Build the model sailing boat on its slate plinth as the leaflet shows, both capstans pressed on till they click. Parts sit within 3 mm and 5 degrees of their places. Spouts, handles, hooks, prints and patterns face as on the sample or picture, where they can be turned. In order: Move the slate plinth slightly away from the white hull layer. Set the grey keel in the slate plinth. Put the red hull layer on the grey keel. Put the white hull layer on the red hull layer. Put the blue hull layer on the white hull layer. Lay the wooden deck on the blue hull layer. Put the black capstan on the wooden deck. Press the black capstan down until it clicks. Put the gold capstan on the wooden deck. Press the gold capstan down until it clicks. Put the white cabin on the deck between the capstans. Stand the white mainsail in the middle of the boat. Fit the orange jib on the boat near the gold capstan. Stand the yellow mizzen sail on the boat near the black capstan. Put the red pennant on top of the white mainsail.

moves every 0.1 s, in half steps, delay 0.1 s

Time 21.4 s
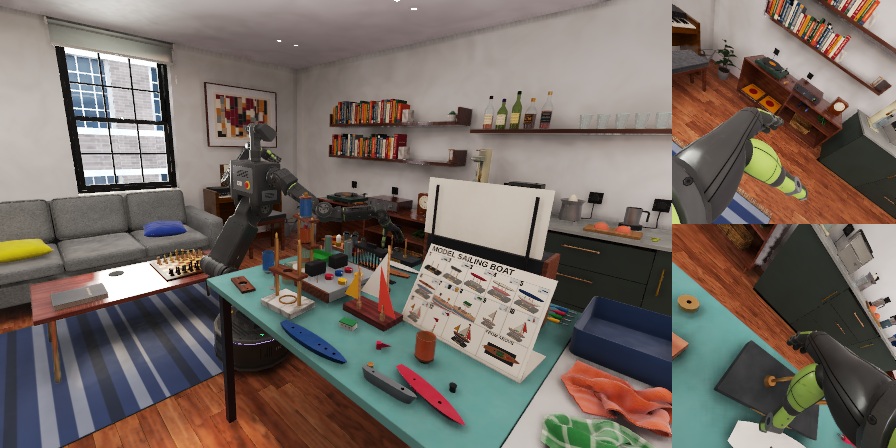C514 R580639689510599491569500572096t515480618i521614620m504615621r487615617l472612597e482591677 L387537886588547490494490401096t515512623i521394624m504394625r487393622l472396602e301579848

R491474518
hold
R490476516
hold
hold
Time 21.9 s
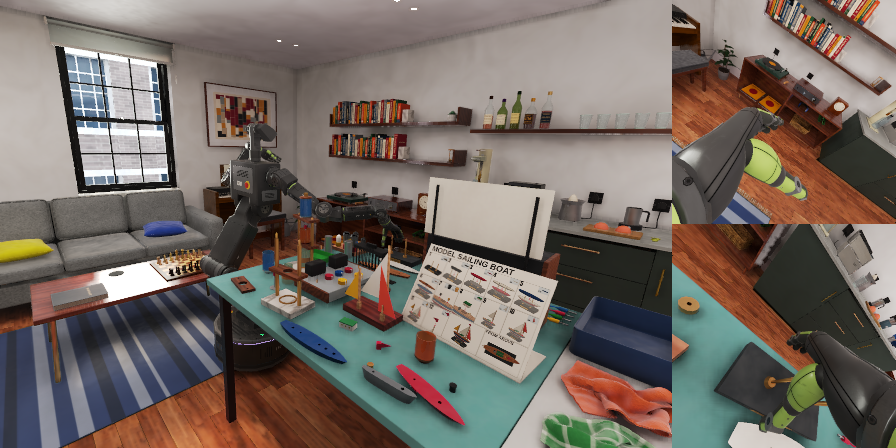C514 R580638689510599491569500572096t515480618i521614620m504615621r487615617l472612597e482591677 L387537886588547490494490401096t515512623i521394624m504394625r487393622l472396602e301579848

B500499500
R492476515 B501491500
B502478500
B502468500
R498496500 B502466500
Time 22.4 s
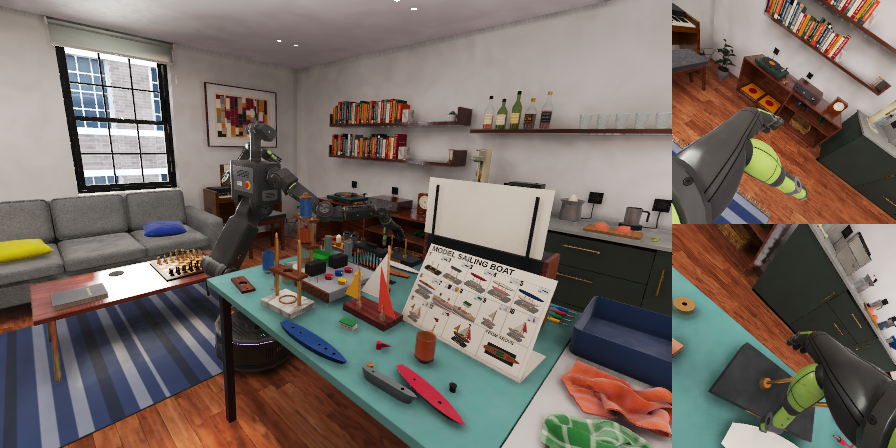C514 R582636689511599490568499573096t515480618i521614620m504615621r487615617l472612597e485591675 L389538884588547490494490401096t515512623i521394624m504394625r487393622l472396602e304579845

R491504493500502502500 B502473500
R480498499 B501487500
R476478514
R481452531498494488500
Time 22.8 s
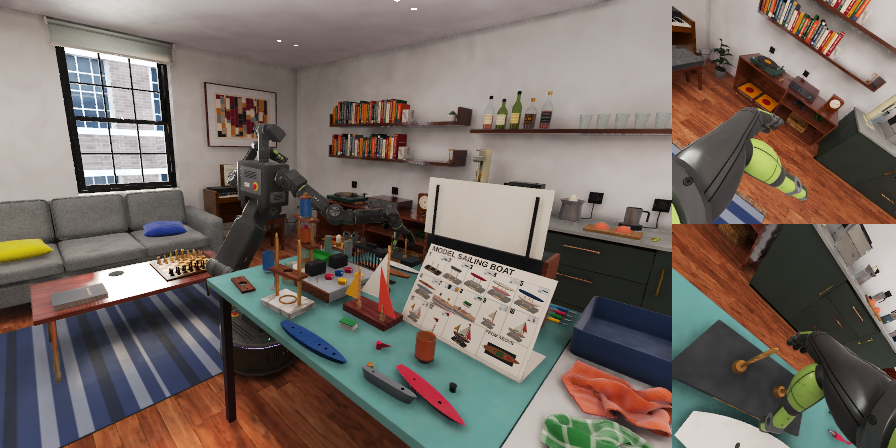C514 R593642678507599491570502571096t515480618i521614620m504615621r487615617l472612597e494591667 L402536874587548491494491401096t515512623i521394624m504394625r487393622l472396602e313579838

R494436541499490482500
R506444538499488482500
R508466523
R499486508
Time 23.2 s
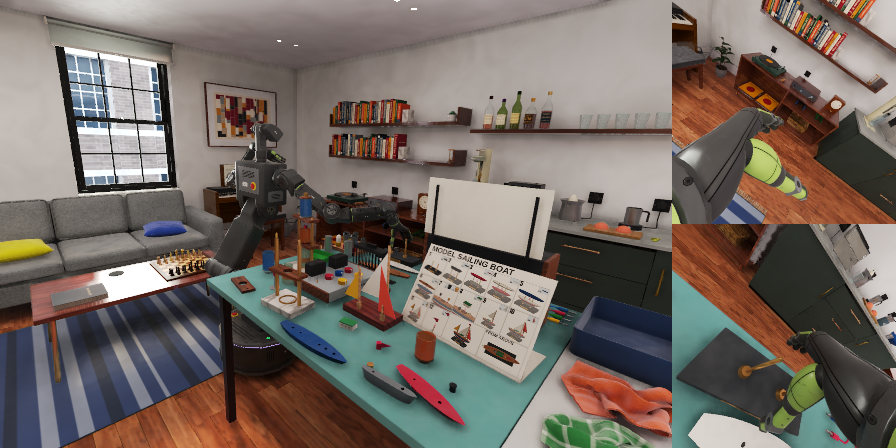C514 R591636682511599491569499573096t515480618i521614620m504615621r487615617l472612597e493591668 L398538878588547490494490401096t515512623i521394624m504394625r487393622l472396602e312579839

R488492504500500498500
R484488504
hold
R490476516 Le525486518
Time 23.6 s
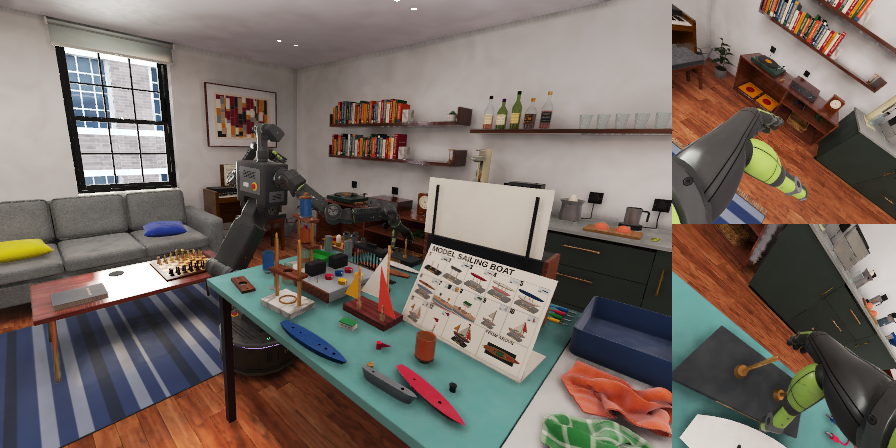C514 R592638680510599491569500572096t515480618i521614620m504615621r487615617l472612597e494591668 L399537876588547490494490401096t515512623i521394624m504394625r487393622l472396602e313579838

R488482516
R486494512497496496500
R483510509
R483520509497496496500
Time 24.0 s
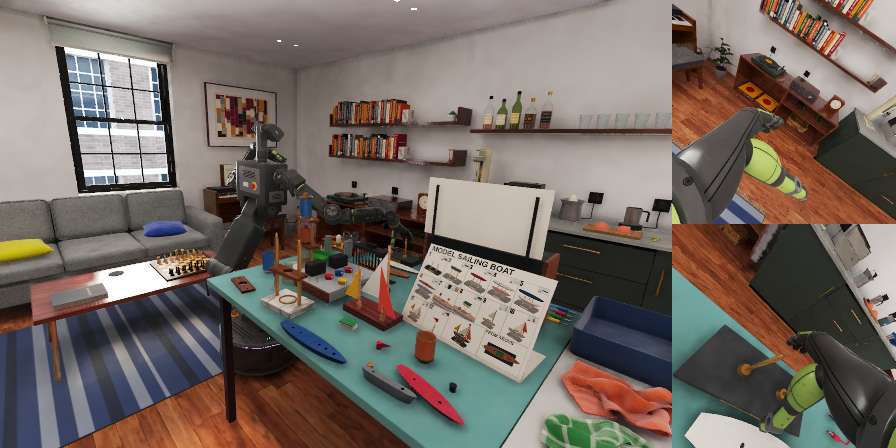C514 R591640680509599490569501572096t515480618i521614620m504615621r487615617l472612597e493591668 L399537877588547490494490401096t515512623i521394624m504394625r487393622l472396602e314580839

R486522512
R490518516
R494510515
R494498515
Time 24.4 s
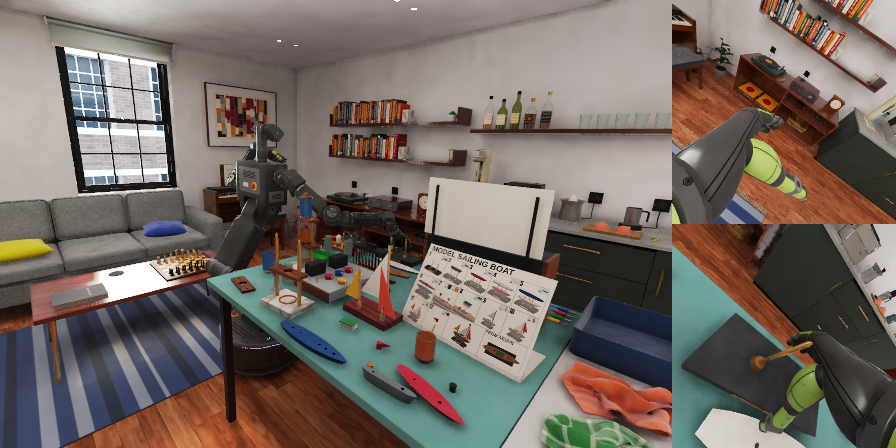C514 R589649680507599489569503572096t515480618i521614620m504615621r487615617l472612597e493594669 L399537876588547490494490401096t515512623i521394624m504394625r487393622l472396602e314580839

R492484515
hold
hold
R495468517
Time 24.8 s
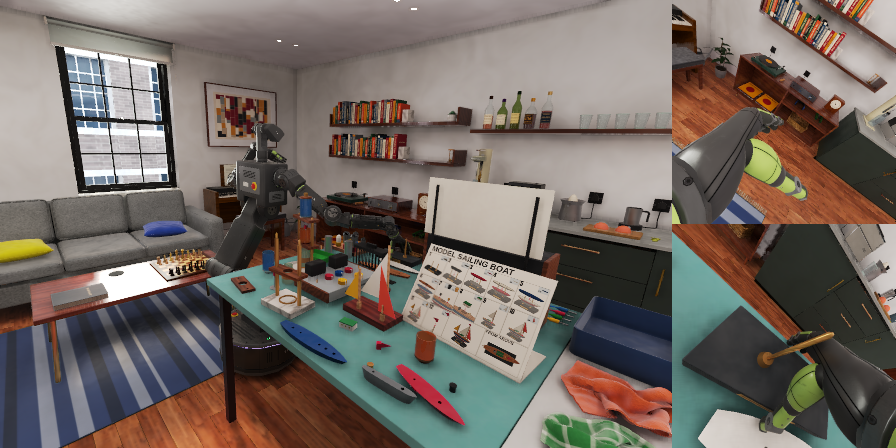C514 R589653679507599489569503572096t515480618i521614620m504615621r487615617l472612597e493594671 L399537877588547490494490401096t515512623i521394624m504394625r487393622l472396602e314580839

hold
hold
hold
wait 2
R492470515
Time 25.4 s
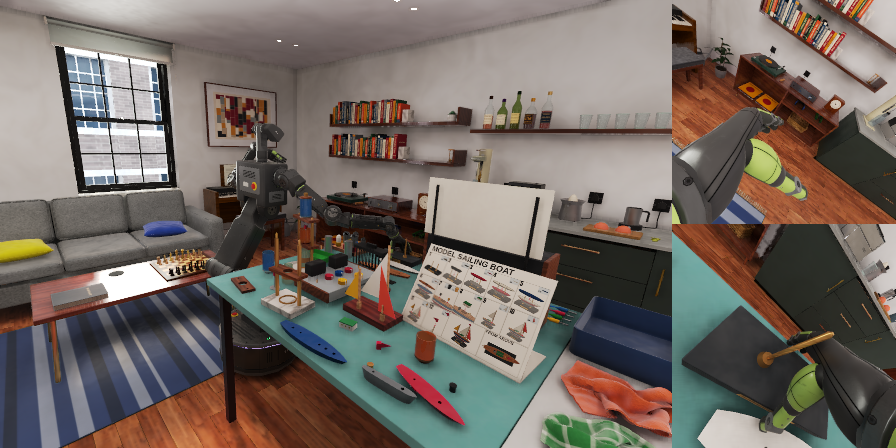C514 R589654679507599489569503572096t515480618i521614620m504615621r487615617l472612597e493594671 L399537877588547490494490401096t515512623i521394624m504394625r487393622l472396602e314580839

hold
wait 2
Rt500504503i500495503m500495503r500494503l500496503
hold
Rt500505503i500495503m500495503r500494503l500496503
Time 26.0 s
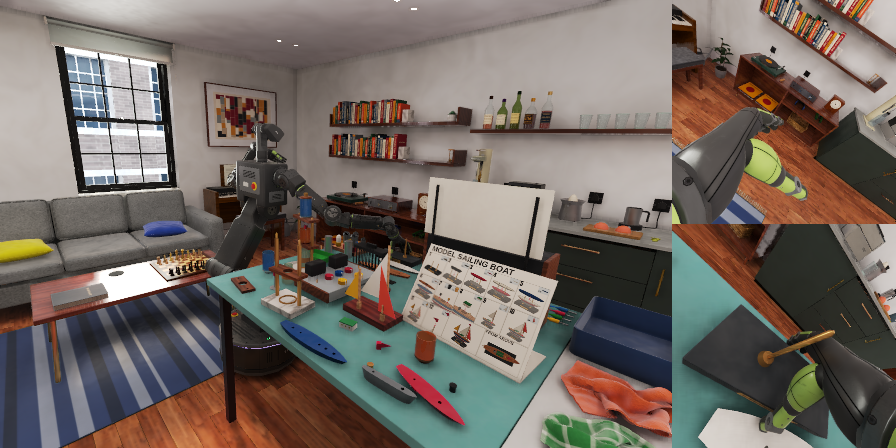C514 R589654679507599489569503572096t515480619i521613620m504614621r487614618l472611597e493594671 L399537877588547490494490401096t515512623i521394624m504394625r487393622l472396602e314580839

Rt500506503i500494503m500495503r500495502l500493504
Ri500495502m500495501r500496501l500494504
Rt500506502i500497501m500494501r500496501
Rt500501500i500499500m500495500r500494500l500499501
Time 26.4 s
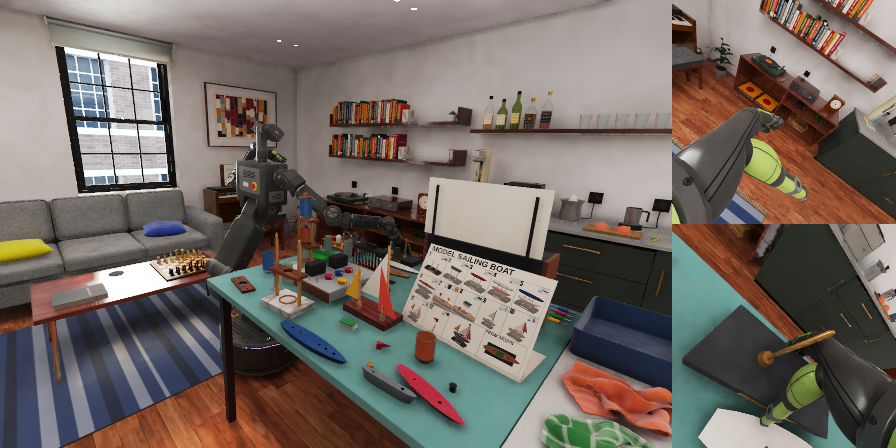C514 R589654679507599489569503572096t515485622i521608623m504607625r487606621l472604602e493594671 L399537877588547490494490401096t515512623i521394624m504394625r487393622l472396602e314580839

Rm500494500r500494500l500498501
Ri500501500m500495500r500495500l500497502
R492468515t500503501i500499500m500499500r500499500
R492468515t500516504i500493502m500497501r500498501
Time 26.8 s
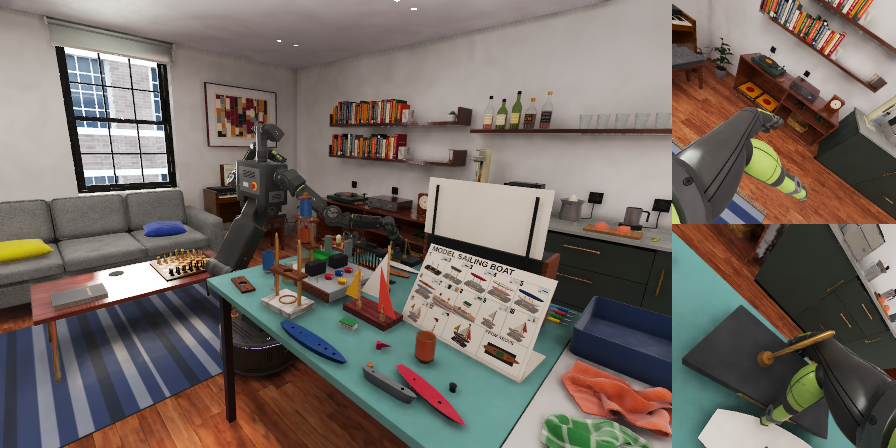C514 R589654679507599489569503572096t515486622i521607623m504601625r488601621l472601604e493594671 L399537877588547490494490401096t515512623i521394624m504394625r487393622l472396602e314580839

Rt500529505i500486504m500494501r500497501
Rt501534504i500485504m500490501r500494501
hold
Rt501535504i499481505m500485500l500498501
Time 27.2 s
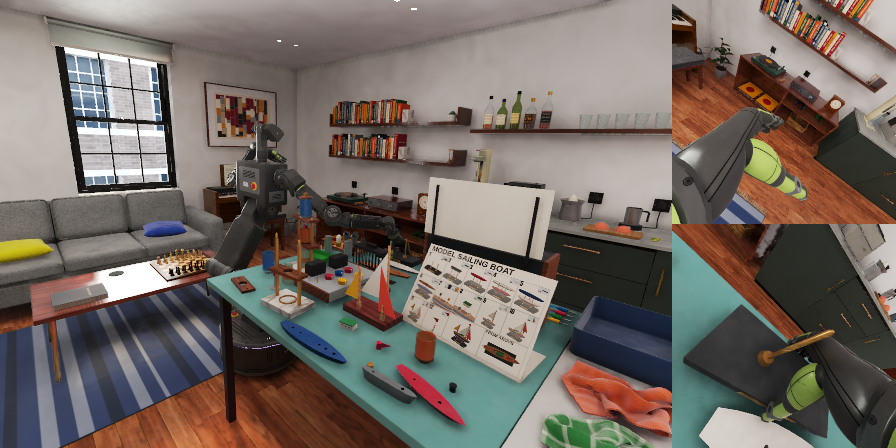C514 R589654679507599489569503572096t515490623i521606624m504602625r487602621l472598605e493594671 L399537876588547490494490401096t515512623i521394624m504394625r487393622l472396602e314580839

Rr500493501
hold
Rt499513502i501501500m500489500r500491501
Ri501501500m500487500r499487501
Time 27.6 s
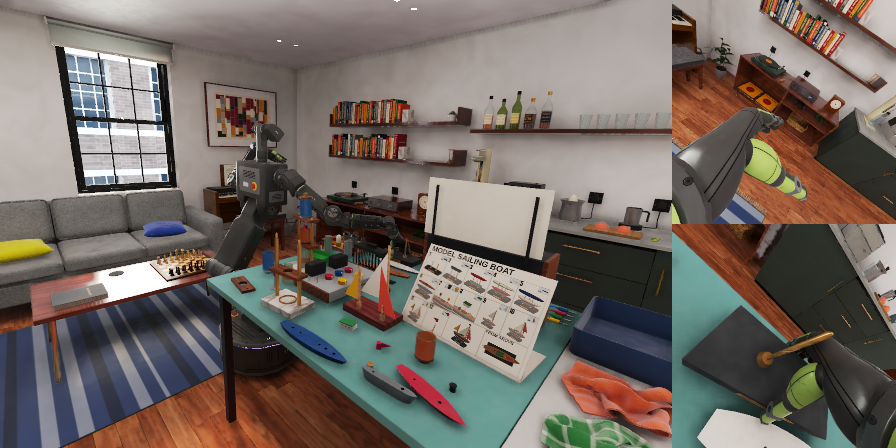C514 R589653679507599489569503573096t515487623i521606624m504600626r487600622l472597606e493594671 L399537877588547490494490401096t515512623i521394624m504394625r487393622l472396602e314580839

hold
R492470513499496492500i501498500
Rt499514502
Ri500499500
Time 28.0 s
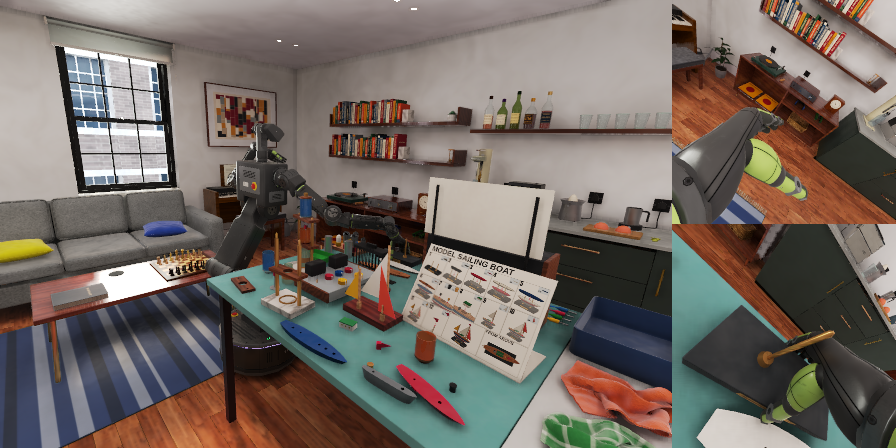C514 R589654679508599490568502573096t515488623i522606624m503600625r486599622l472597606e493594671 L399537877588547490494490401096t515512623i521394624m504394625r487393622l472396602e313580839

Rt499513501i500501500
Rt498512501m500486500
hold
hold
R493464517
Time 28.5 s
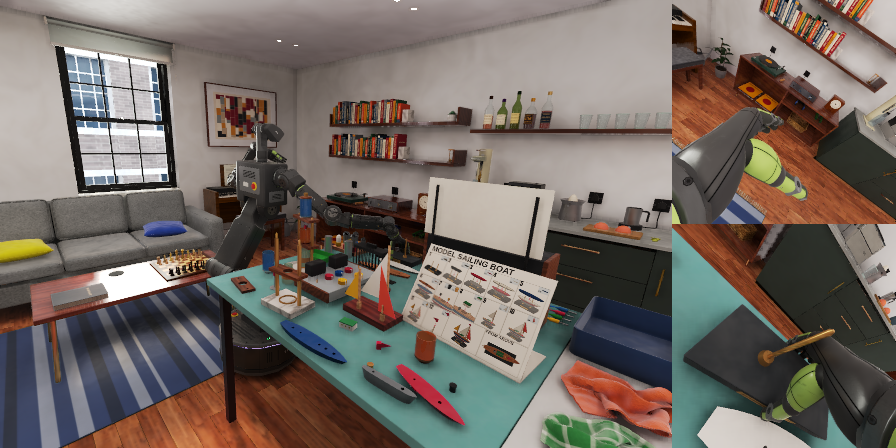C514 R589654679508599490568502574096t516491623i522608623m503601625r486600621l472597606e493594671 L399537876588547490494490401096t515512623i521394624m504394625r487393622l472396602e314580839

R493460517499498492500
R494458515
R494454515
R492448515499496492500
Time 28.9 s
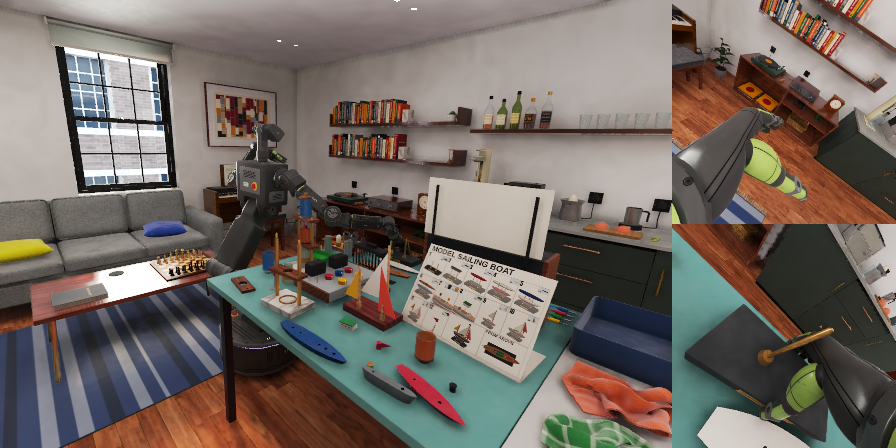C514 R589653679508599490568502574096t518491623i522608623m503600625r486599622l472597606e493594670 L400537876588547490494490401096t515512623i521394624m504394625r487393622l472396602e314580839

R493446517
R495448517
R495448519
R495448519501494492500
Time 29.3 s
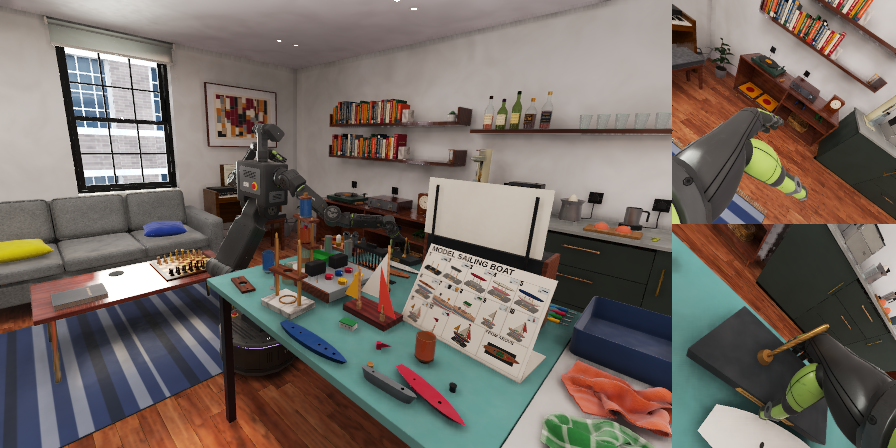C514 R589651679507599490568503574096t519491623i522607624m502600625r485599622l472597606e493594669 L399537876588547490494490401096t515512623i521394624m504394625r487393622l472396602e313580839

R490448516499496494500
hold
hold
hold
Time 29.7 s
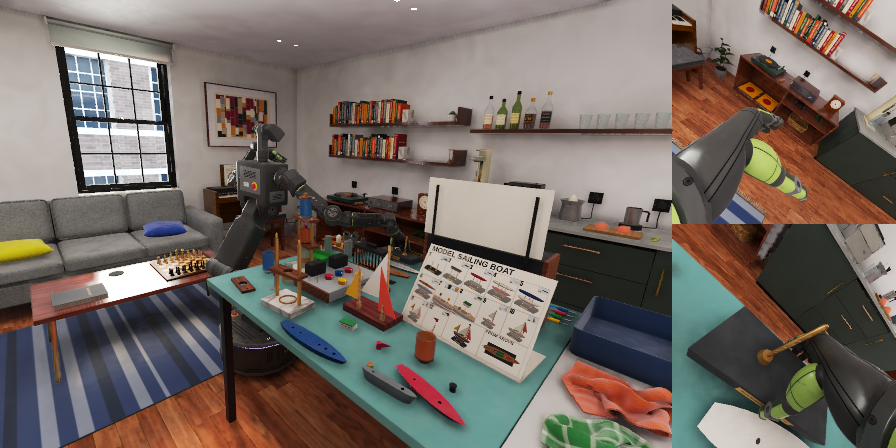C514 R589649678506599490568504573096t519491623i522607624m502600625r485599622l472597606e493593669 L399537876588547490494490401096t515512623i521394624m504394625r487393622l472396602e313580839

hold
R488464526500494490500
R483466533500492490500
R480468540501492492500
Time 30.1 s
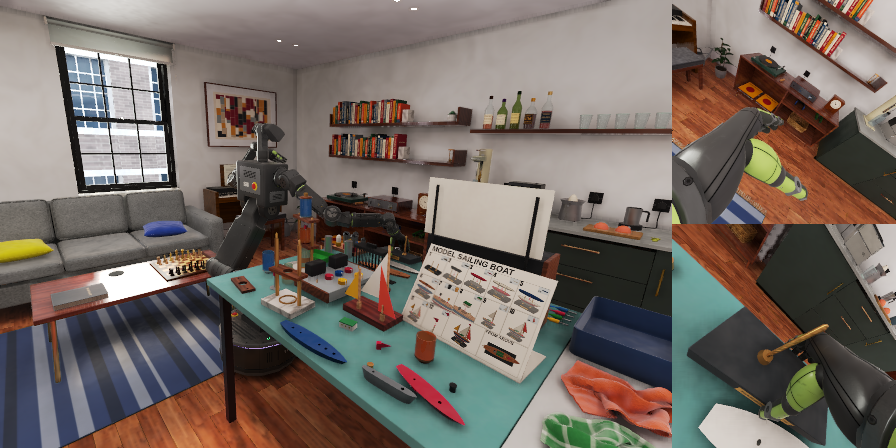C514 R588649679507599490567503574096t519491623i522607624m502600625r485599622l472597606e492593668 L399537876588547490494490401096t515512623i521394624m504394625r487393622l472396602e313580839

R480468542503492491500
R480470540
R480474538501494492500
R480476538501494492500
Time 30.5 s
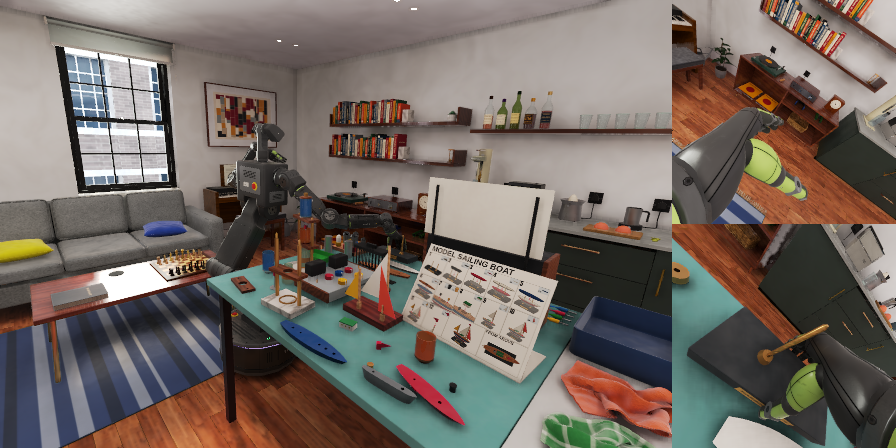C514 R585650685508599492566501576096t519491623i522607624m502600625r485598622l472597606e489597667 L399537877588547490494490401096t515512623i521394624m504394625r487393622l472396602e313580839

R481480533503494493500
R484484525501494496500
R488488514500496498500
R491488507
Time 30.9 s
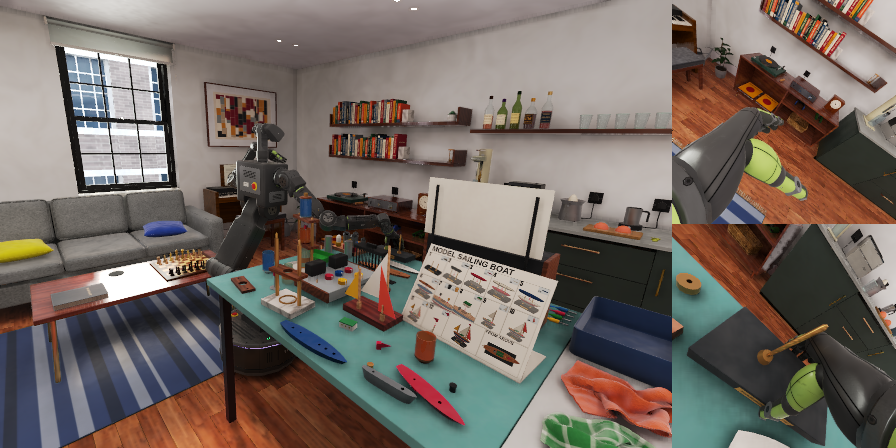C514 R583650689509599493564499577096t519491623i522607624m502600625r485598622l472596606e487600667 L399537877588547490494490401096t515512623i521394624m504394625r487393622l472396602e313580839

R491488505
R491486505
R491484507
R493482509
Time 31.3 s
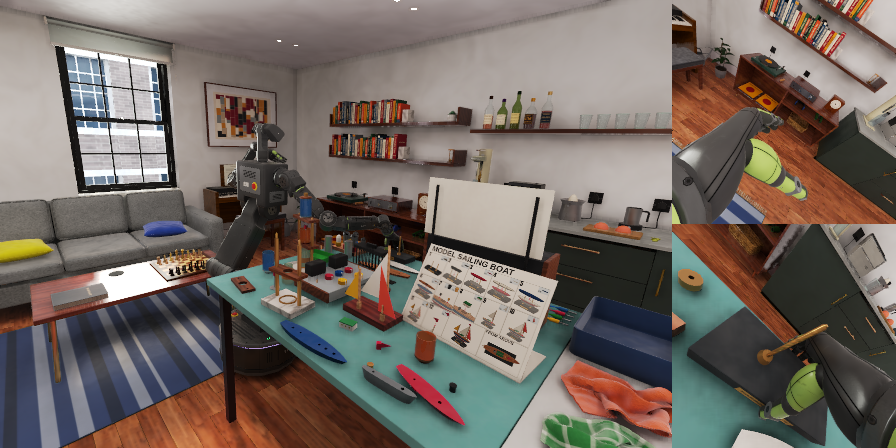C514 R583652688509599493564500577096t519491623i522607624m502600625r485598622l472596606e487600668 L399537876588547490494490401096t515512623i521394624m504394625r487393622l472396602e313580839

hold
hold
hold
R497482517499496496500t496508501m501490500r501492501
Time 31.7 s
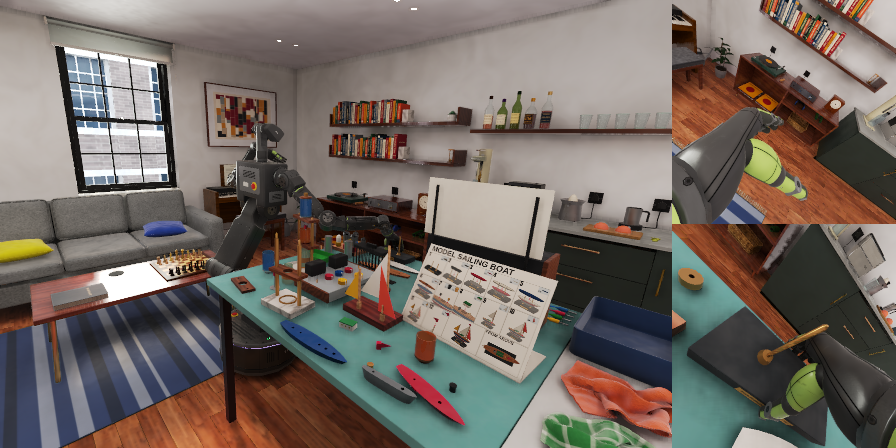C514 R583652688509599494564499577096t519491623i522607624m502600625r485598622l472596606e487600668 L399537876588547490494490401096t515512623i521394624m504394625r487393622l472396602e314580839

Rt498503500m500497500r500497500
Rt500499500i500501499m500501500r500501500l500501500
Rt499497500i500504498m500504500r500504500l500503499
Rt499496499i500506496m500506500r500503500l500505498
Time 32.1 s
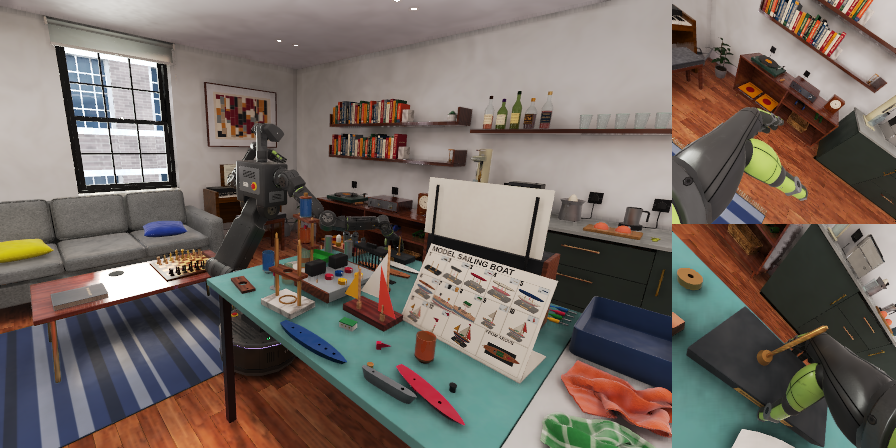C514 R583652688509599494564499577096t520488623i522607623m502600625r485599622l472596606e487600668 L399537876588547490494490401096t515512623i521394624m504394625r487393622l472396602e314580839

Rt498488494i500516490m501517493r501515495l500515491
R494486511t496483489i499512491m501514493r502518492l500518487
Rt497486490i499508494m502511493
Rt497496496i499500500m501506496r502509495
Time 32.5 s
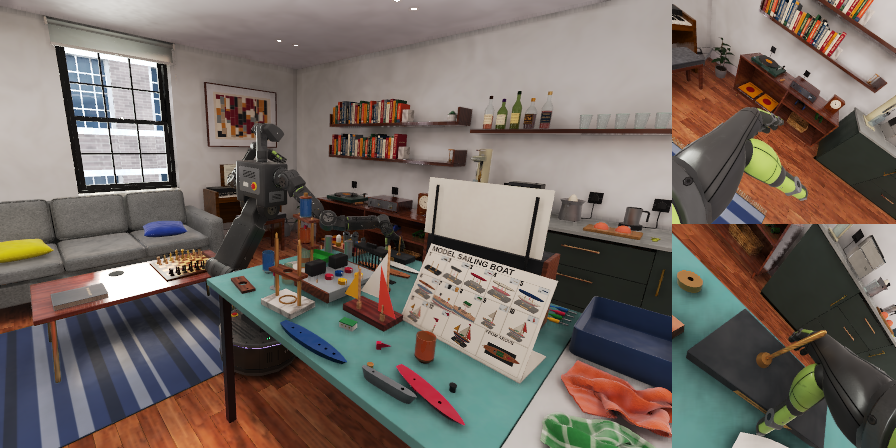C514 R583652689509599494563499577096t517473615i521621614m503616619r486615616l472611597e487600668 L399537877588547490494490401096t515512623i521394624m504394625r487393622l472396602e314580839

Rt499503501i500498502l499503497
Rl499503497
hold
hold
hold
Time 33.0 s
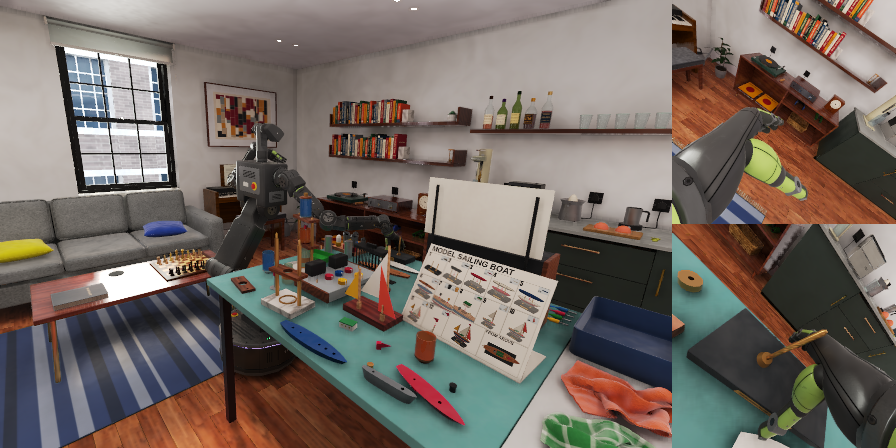C514 R583652689509599493563499577096t516474615i521619616m504620617r488621613l472614595e487600669 L399537877588547490494490401096t515512623i521394624m504394625r487393622l472396602e314580839

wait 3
R493488509499500496500
R495490509501502494500l499503497
R495490509501502494500
R493492509501504494500
R493492509501504494500
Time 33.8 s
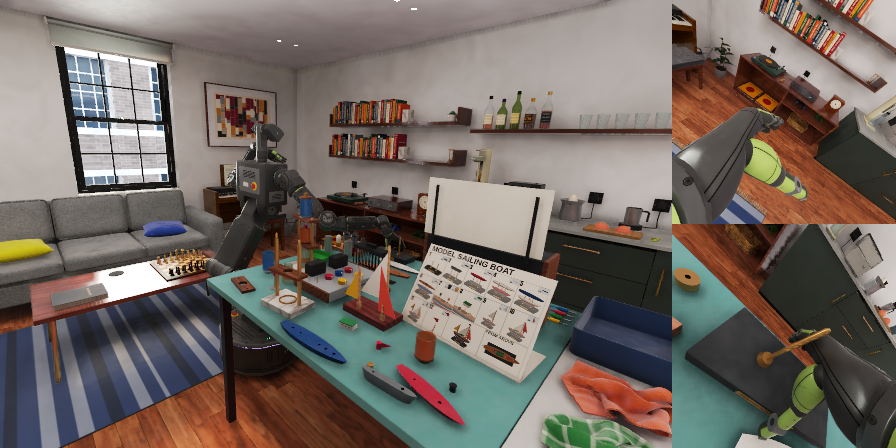C514 R583653689510599494565498576096t516474615i521619616m504620617r488621613l472614595e487601668 L399537877588547490494490401096t515512623i521394624m504394625r487393622l472396602e314580839

R495494509501504494500
R495494509
R495494509499504496500
R495494509499504496500
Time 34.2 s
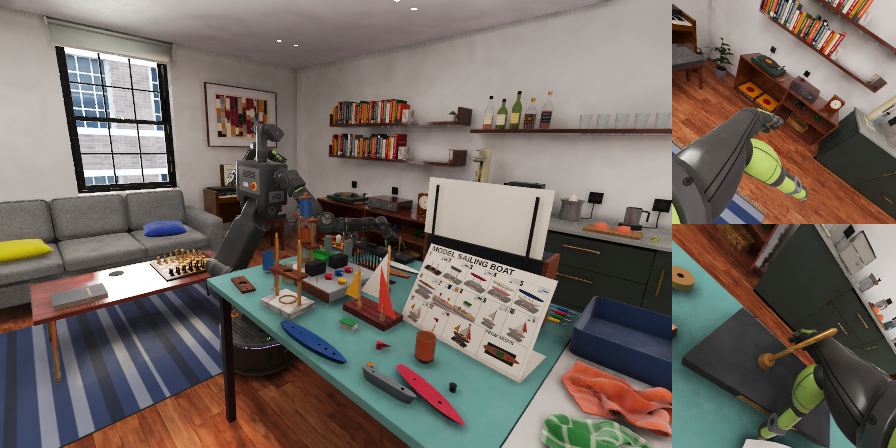C514 R583654690512599494568496573096t516474615i521619616m504620617r488621613l472614595e485603668 L399537877588547490494490401096t515512623i521394624m504394625r487393622l472396602e314580839

R493494507501502496500
hold
R493490505499500496500
hold
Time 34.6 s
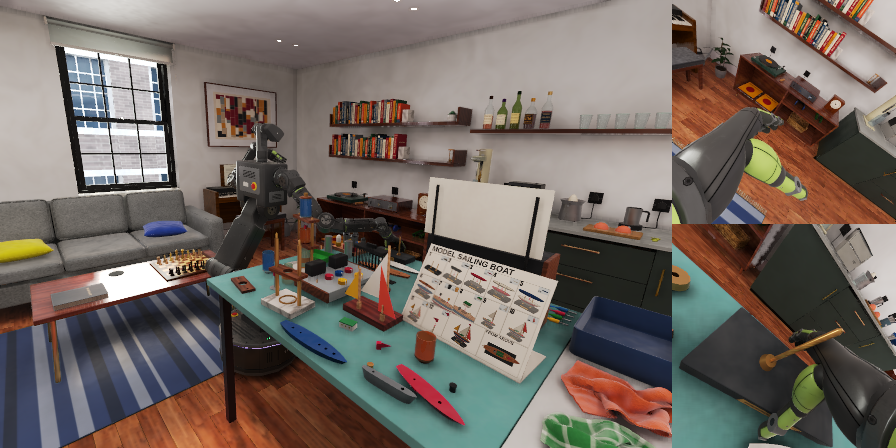C514 R584655690513599494570495571096t516474615i521619616m504620617r488621613l472614595e484603669 L399537877588547490494490401096t515512623i521394624m504394625r487393622l472396602e314580839

hold
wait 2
R495492505
R495494505
hold
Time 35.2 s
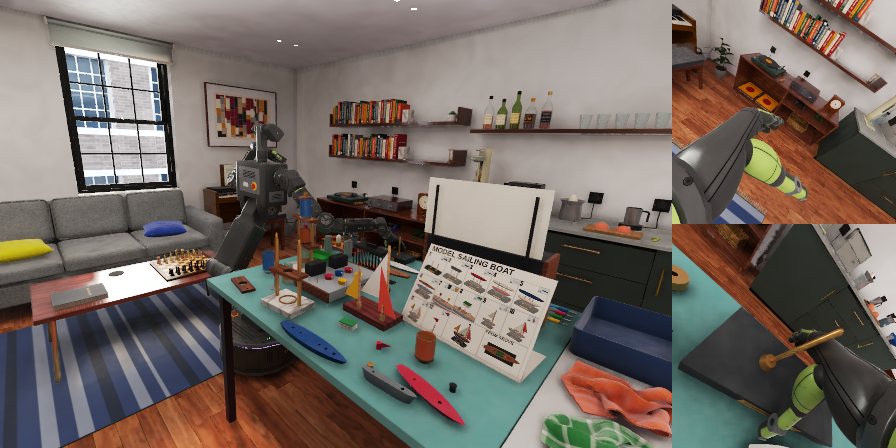C514 R584655690513599494570495571096t516474615i521619616m504620617r488621613l472614595e484604669 L399537877588547490494490401096t515512623i521394624m504394625r487393622l472396602e314580839

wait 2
Rt500504503i500495504m500495504r500495503l500495504
Ri500495503
Rt500504503i500494504r500495503l500494505
Rt500500501i500494503m500494503r500496503l500492505
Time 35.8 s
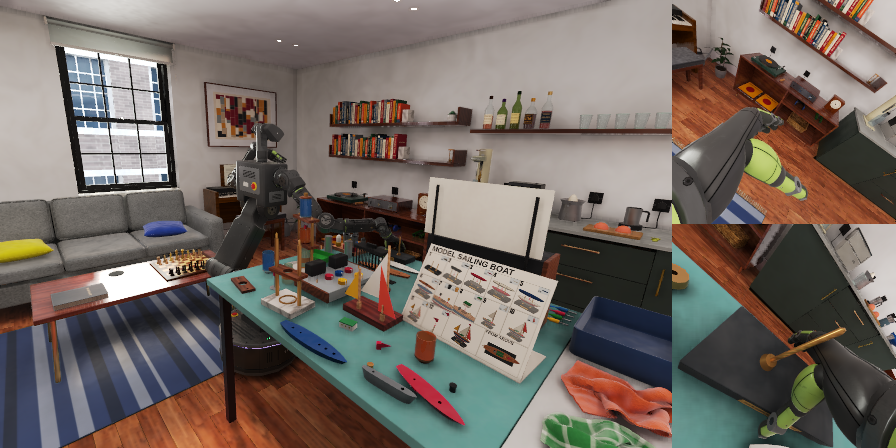C514 R584655690513599494570495571096t515476616i521616618m504617619r488617615l473610599e484604669 L399537877588547490494490401096t515512623i521394624m504394625r487393622l472396602e314580839

R495490505t500498498m500494503r500497503
Ri500495503m500495503r500496503
Rm500496503r500495503l499499501
R493490505i500496502m500495502r500494503
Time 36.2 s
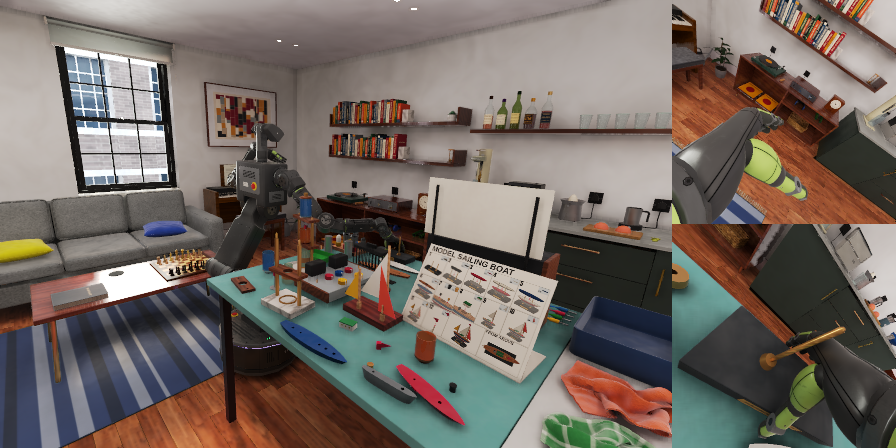C514 R584655690513599494570495571096t515475616i521610621m504610623r488613618l473602603e484604669 L399537877588547490494490401096t515512623i521394624m504394625r487393622l472396602e314580839

Ri500495502m500495501r500495502
Ri500496502m500494501r500495501l500497501
Rm500495500r500495500l501497502
Ri500498501m500494500r500494500
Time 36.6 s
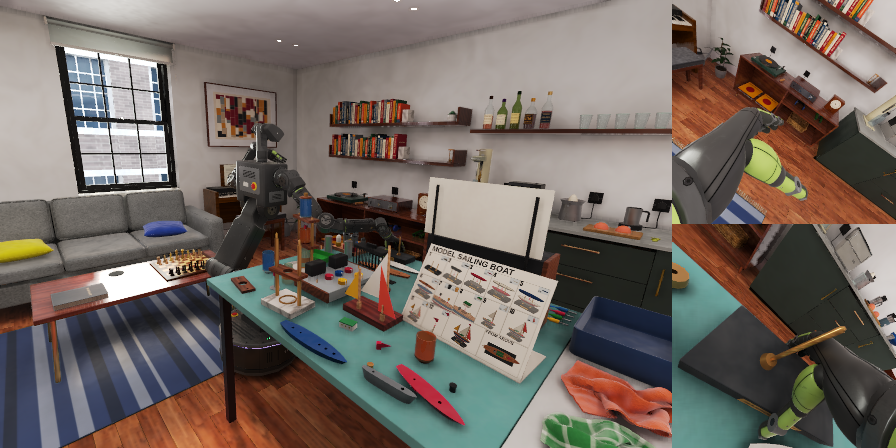C514 R584655690513599494570495571096t515475615i521605624m504605625r488606621l472601604e484604669 L399537877588547490494490401096t515512623i521394624m504394625r487393622l472396602e314580839

Ri500497501m500495500r500494500l500503499
Ri500501499m500494500r500494500l500502499
Ri500502499m500494500r500494500l500498501
Rm500495500r500494500l500496502
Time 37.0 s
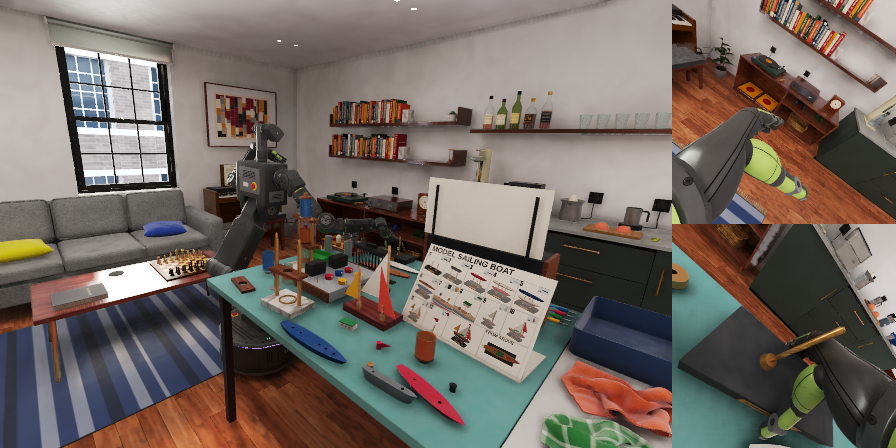C514 R584655690513599494570495571096t515474615i521603625m504598625r488599621l472601604e484604669 L399537877588547490494490401096t515512623i521394624m504394625r487393622l472396602e314580839

Rm500495500r500494500l500496502
Rt500502502m500499501r500501500l500499500
Rt500511505i500495501m500496500
Rt501522508i500489503m500494500
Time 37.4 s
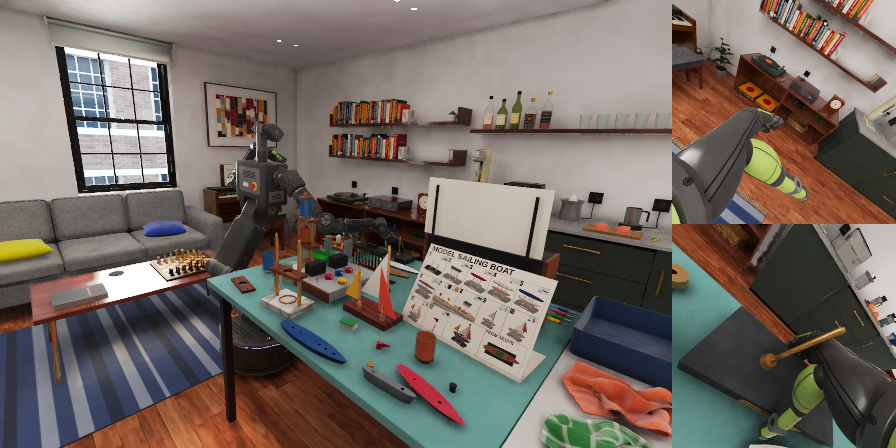C514 R584655690513599494570495571096t515474615i521606624m504594625r488594621l472596607e484604669 L399537877588547490494490401096t515512623i521394624m504394625r487393622l472396602e314580839

Rt501524508i500488503m500492499
Rt501518507i500494502r500496501
Rt501510505i500496501m500490500r500494501
Rm500489500r500494501
